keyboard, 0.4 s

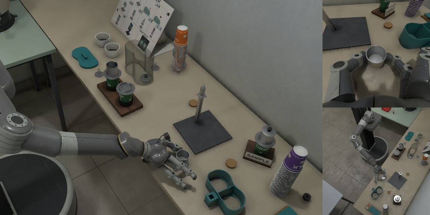R 149 1176 838, 82 53 23, 27 -1 -96, 50, tips 0 -39 176, 30 120 161, 0 35 178, -30 123 159. Base. Camera 1217, 4 73 69, 100 -6 0

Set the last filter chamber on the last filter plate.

> a33 r33 w41 q2 x15 thumb 0 2 0 index 0 -7 5 middle 0 -1 0 ring 0 -8 6
